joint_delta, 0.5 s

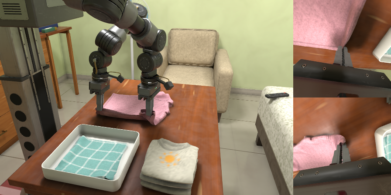R joints 80 9 -122 78 -56 -3 -8, 520 -128 63, 0 -2 -100, -20 -98 2, 4. L joints 62 -11 -111 91 -63 -26 9, 295 -98 43, -4 -17 -98, 3 -99 17, 3. Torso joints 833. Camera 677 -901 510, -19 88 -44, 98 21 0

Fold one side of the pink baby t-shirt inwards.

R522451500492468522475502 L502549506562535472483503
